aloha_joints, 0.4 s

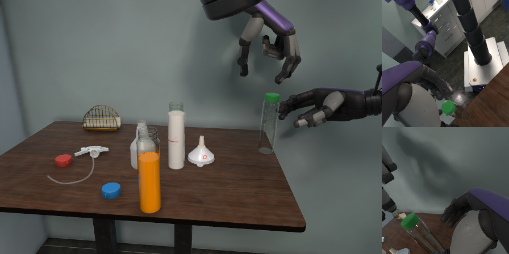R joints -15 5 -9 124 17 -36 59, 645 -143 130, 46 78 -42, 86 -50 0, 86, tips 26 26 218, 41 138 219, 11 138 219, -17 70 116, -38 68 105. L joints 78 5 -68 65 99 -103 -86, 709 -27 290, 9 7 -99, 85 52 11, 86, tips 26 -26 217, 41 -138 219, 11 -139 219, -17 -70 116, -37 -68 104. Torso joints 492. Camera 172 771 451, 69 -63 -36, -67 -74 2
[1.370, 0.085, -1.183, 1.139, 1.729, -1.790, -1.505, 0.51, 0.026, -0.026, 0.217, 0.041, -0.138, 0.219, 0.011, -0.139, 0.219, -0.017, -0.070, 0.116, -0.037, -0.068, 0.104, -0.270, 0.086, -0.157, 2.167, 0.296, -0.629, 1.026, 0.51, 0.026, 0.026, 0.218, 0.041, 0.138, 0.219, 0.011, 0.138, 0.219, -0.017, 0.070, 0.116, -0.038, 0.068, 0.105, 0.492]

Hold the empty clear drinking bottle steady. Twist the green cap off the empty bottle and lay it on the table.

[1.457, -0.027, -1.345, 0.961, 1.939, -1.815, -1.747, 0.51, 0.027, -0.026, 0.217, 0.041, -0.138, 0.219, 0.011, -0.139, 0.219, -0.017, -0.070, 0.116, -0.037, -0.069, 0.104, -0.268, 0.089, -0.158, 2.168, 0.299, -0.634, 1.027, 0.52, 0.027, 0.025, 0.217, 0.041, 0.138, 0.219, 0.011, 0.138, 0.219, -0.017, 0.070, 0.116, -0.037, 0.068, 0.105, 0.490]
